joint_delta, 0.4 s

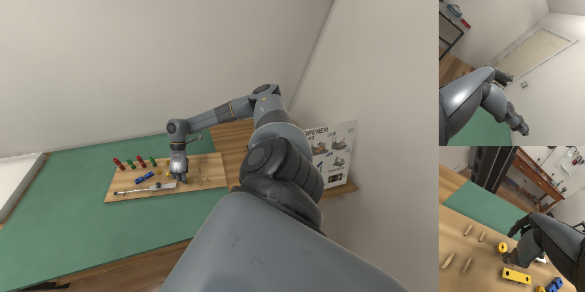R joints 41 79 -69 92 -57 71 65, 410 -266 900, 0 0 -100, -51 86 0, 22, tips 17 19 123, 26 73 125, 6 44 75, -13 41 66. L joints -46 80 69 136 -122 34 -40, 486 277 1347, 74 -67 -2, -66 -74 11, 96, tips 17 13 122, 29 -106 123, 6 -107 125, -18 -107 121. Torso joints 722. Base. Head -57 48. Camera 94 -66 1476, 37 -56 -74, -83 -55 0

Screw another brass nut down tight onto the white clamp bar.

R488483493484494484492499t500500500i500500500m500500500r500500500 B500500500 E501500
